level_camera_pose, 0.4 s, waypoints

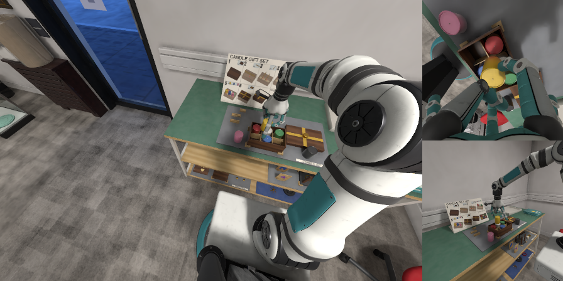R 289 533 478, 1 100 0, 99 -1 -12, 101, tips 0 28 106, 28 -10 147, 69 95 129, -18 23 147, -112 -36 129. Base. Camera 697, 0 83 56, 100 0 0
R572633370501600500599499488101t500500500i500500500m500500500r500500500l500500500 B500500500

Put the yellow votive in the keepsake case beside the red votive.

R561636363500600500599500488086t500500499i490506496r510491495
